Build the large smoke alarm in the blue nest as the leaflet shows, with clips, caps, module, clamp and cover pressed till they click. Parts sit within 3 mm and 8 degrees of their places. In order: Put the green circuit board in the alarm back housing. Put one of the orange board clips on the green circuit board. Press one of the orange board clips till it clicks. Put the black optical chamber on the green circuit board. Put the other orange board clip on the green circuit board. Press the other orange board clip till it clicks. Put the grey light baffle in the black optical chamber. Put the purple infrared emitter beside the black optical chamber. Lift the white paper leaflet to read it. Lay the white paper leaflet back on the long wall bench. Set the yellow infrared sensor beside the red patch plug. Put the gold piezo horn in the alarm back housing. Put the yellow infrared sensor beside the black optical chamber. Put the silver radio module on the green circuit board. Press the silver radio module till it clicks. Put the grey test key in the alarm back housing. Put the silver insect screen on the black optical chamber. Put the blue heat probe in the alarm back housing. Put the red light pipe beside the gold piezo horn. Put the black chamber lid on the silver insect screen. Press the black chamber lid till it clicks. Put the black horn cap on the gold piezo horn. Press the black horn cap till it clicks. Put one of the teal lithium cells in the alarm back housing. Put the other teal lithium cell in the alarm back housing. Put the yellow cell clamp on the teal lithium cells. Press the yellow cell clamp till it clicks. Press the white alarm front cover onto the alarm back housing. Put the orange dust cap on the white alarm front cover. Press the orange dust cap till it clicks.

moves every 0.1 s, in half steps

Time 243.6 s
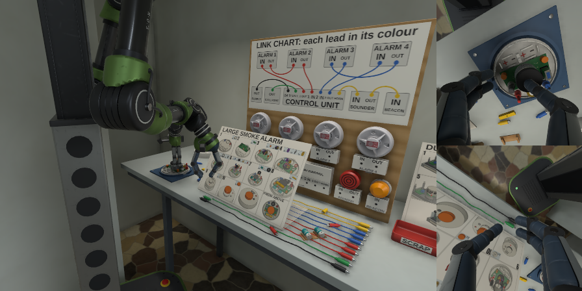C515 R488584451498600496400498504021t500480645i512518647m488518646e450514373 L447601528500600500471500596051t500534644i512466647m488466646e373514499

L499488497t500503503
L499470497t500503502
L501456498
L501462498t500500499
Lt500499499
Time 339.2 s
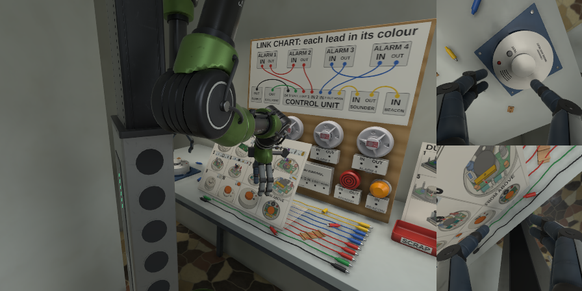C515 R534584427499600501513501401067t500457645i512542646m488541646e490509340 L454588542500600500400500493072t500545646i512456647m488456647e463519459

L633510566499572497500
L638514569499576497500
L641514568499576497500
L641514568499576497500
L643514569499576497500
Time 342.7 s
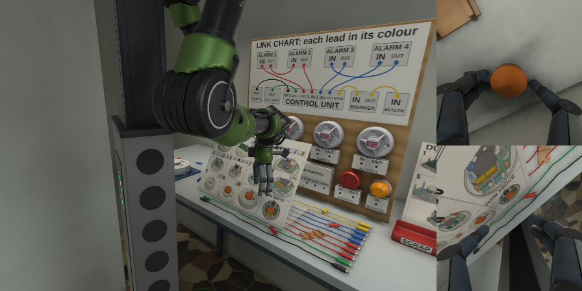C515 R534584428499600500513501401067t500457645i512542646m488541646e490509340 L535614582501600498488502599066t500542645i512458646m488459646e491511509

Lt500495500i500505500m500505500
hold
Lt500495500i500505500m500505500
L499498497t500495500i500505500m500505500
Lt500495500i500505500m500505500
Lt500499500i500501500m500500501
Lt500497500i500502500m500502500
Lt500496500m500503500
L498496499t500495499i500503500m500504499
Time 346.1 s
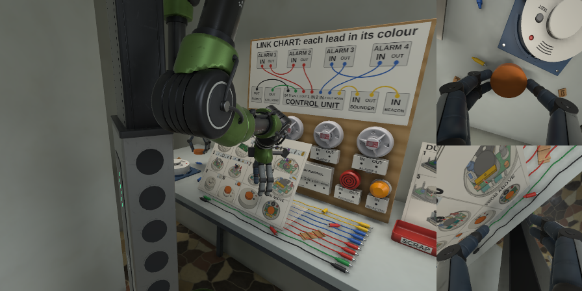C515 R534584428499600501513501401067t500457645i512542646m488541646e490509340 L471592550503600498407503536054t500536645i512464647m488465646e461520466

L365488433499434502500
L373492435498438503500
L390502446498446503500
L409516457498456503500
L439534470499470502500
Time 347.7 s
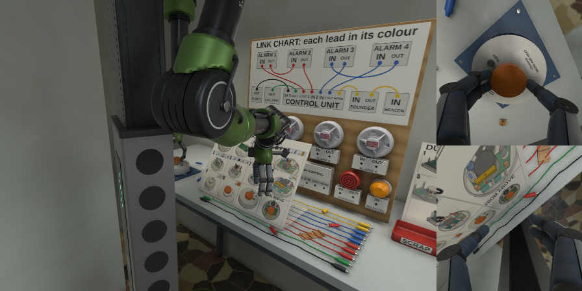C515 R534584427499600501513501401067t500457645i512542646m488541646e490509340 L444599536502600498400502490054t500536645i512464647m488465646e466519456

L500518500
L500512500
hold
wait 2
Lt500497500m500503500
Lt500499500i500501500m500501500
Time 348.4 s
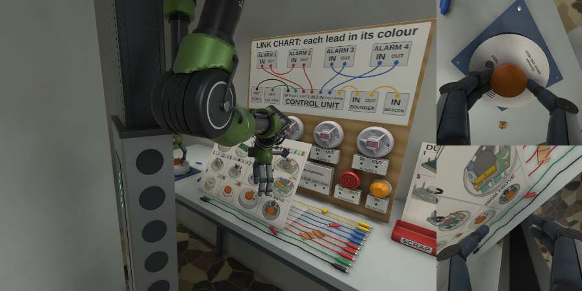C515 R534584427499600501513501401067t500457645i512542646m488541646e490509340 L444601536502600498400502490054t500536645i512464647m488465646e466519457

Lt500501500i500499500m500499500
Lt500502500i500498500m500498500
Lt500503500i500496500m500496500
Lt500504500i500496500m500496500
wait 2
L500498500
L500482500
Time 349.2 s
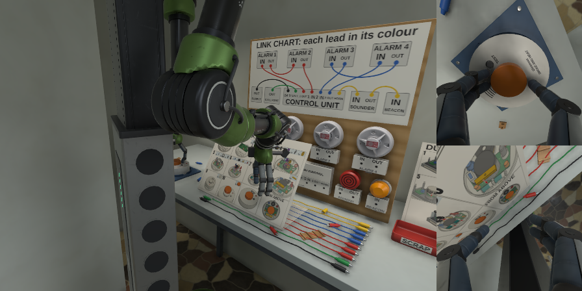C515 R534584427499600501513501401067t500457645i512542646m488541646e490509340 L444601537502600499400502490064t500541645i512460647m488460646e466519457

L503468499500496500500
L521468503502488501500
L543482510503478499500
L557494513503474499500
L558500516501476498500
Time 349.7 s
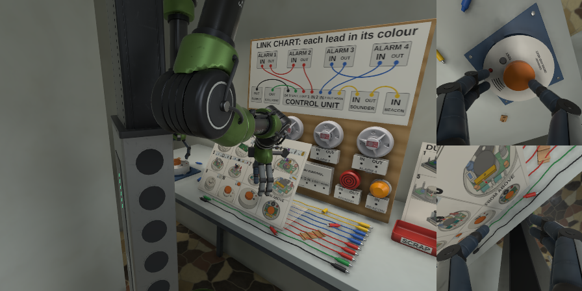C515 R534584427499600501513501401067t500457645i512542646m488541646e490509340 L450597538502600500402502480064t500541645i512460647m488460646e464519458

L540502510501484498500
L520502505
hold
hold
hold
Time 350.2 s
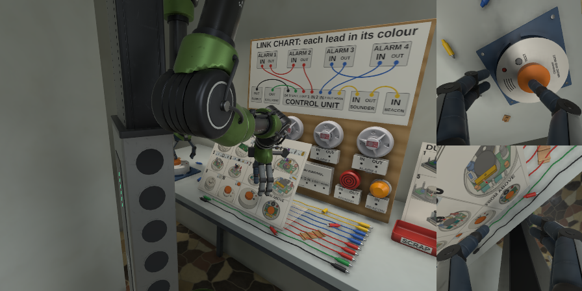C515 R534584428499600501513501401067t500457645i512542646m488541646e490509340 L455597539502600501404503473064t500541645i512460647m488460646e463519461

L498502499
L498508499
L498514499
L498516499
L498516499
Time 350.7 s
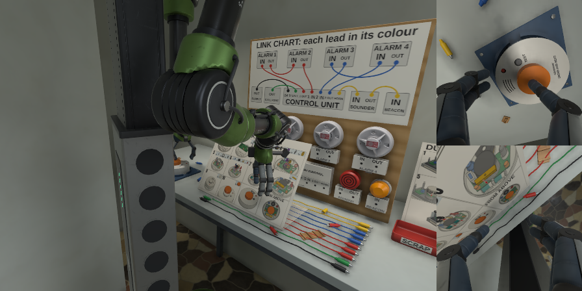C515 R534584427499600501513501401067t500457645i512542646m488541646e490509340 L455598539502600501404502473063t500541645i512460647m488460646e463519461

L500520500t500501501
L500522500t500502501
L500524500
L498524499t500502502
L498520499t500503502
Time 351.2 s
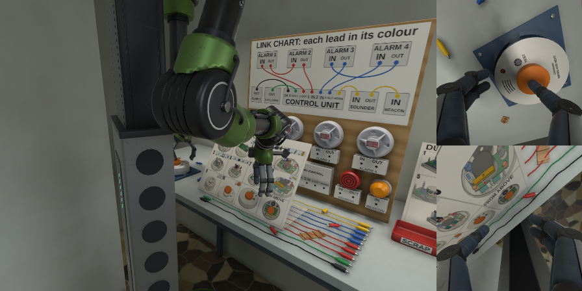C515 R534584427499600501513501401067t500457645i512542646m488541646e490509340 L455599539500600501404500473063t500540644i512460647m488460646e463520462

L500506500
L500490500t500504502
L500470500
L498456499t500503501
L499460497t500499500
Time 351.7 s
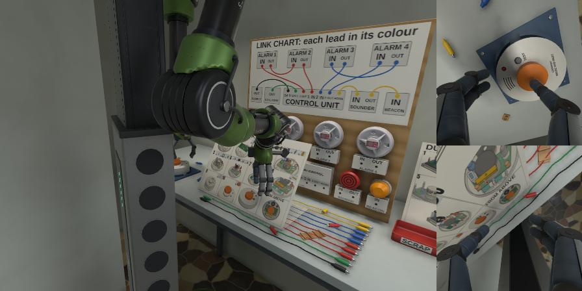C515 R534584428499600500513501401067t500457645i512542646m488541646e490509340 L455595540502600501404502473067t500544646i512460647m488460646e463520460

Lt500498499
hold
hold
hold
hold
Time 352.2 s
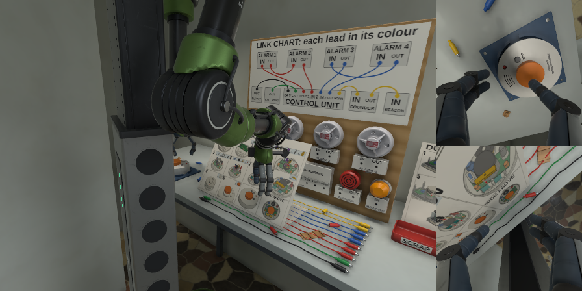C515 R534584427499600501513501401067t500457645i512542646m488541646e490509340 L455592539503600501404503473065t500542646i512460647m488460646e463519459

L500500500
L502500501
hold
hold
L500502500
hold
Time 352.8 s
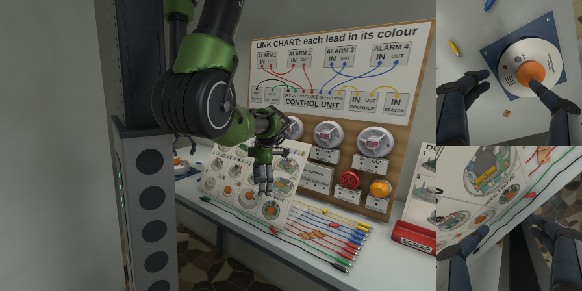C515 R534584427499600501513501401067t500457645i512542646m488541646e490509340 L455592539503600501404503473065t500542645i512460647m488460646e463519460

hold
hold
L500474500
L500450500
L500432500
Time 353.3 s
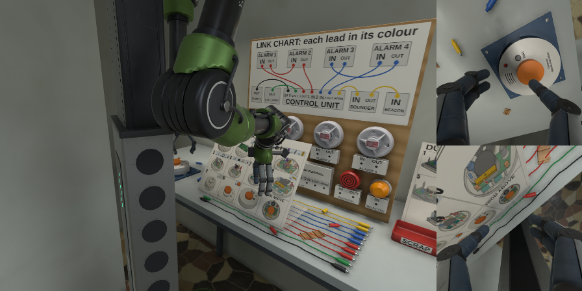C515 R534584428499600501513501401067t500457645i512542646m488541646e490509340 L455589540503600501404503473065t500542645i512460647m488460646e463519459

L499434497
L499454497
hold
hold
L499498502
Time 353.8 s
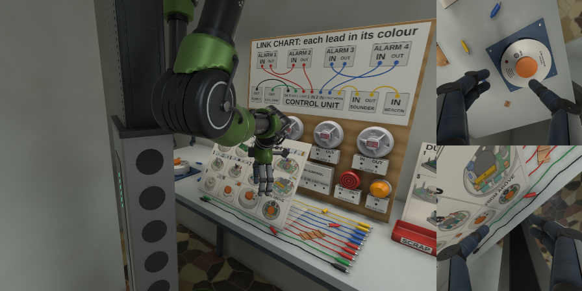C515 R534584427499600501513501401067t500457645i512542646m488541646e490509340 L455580539503600501404503473065t500542645i512460647m488460646e463519458

hold
hold
hold
hold
hold
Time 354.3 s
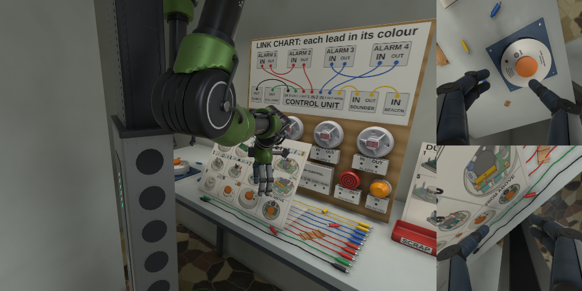C515 R534584428499600501513501401067t500457645i512542646m488541646e490509340 L455580540503600501404503473065t500542645i512460647m488460646e463519458

hold
hold
hold
hold
hold
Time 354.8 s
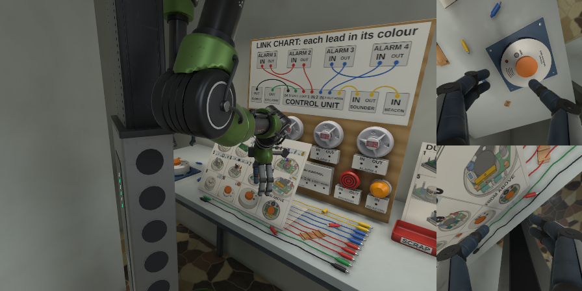C515 R534584428499600501513501401067t500457645i512542646m488541646e490509340 L455580540503600501404503473065t500542645i512460647m488460646e463519458

done
